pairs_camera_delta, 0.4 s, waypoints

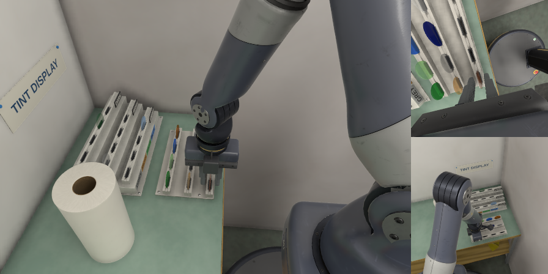R 11 101 646, -2 71 70, 100 6 -3, 23. Base. Camera 563, 3 -71 -71

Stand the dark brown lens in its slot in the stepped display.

position x=+1 y=+0 z=+0 grip=-23 | base forward=+0 left=+0 turn_left=+0.0
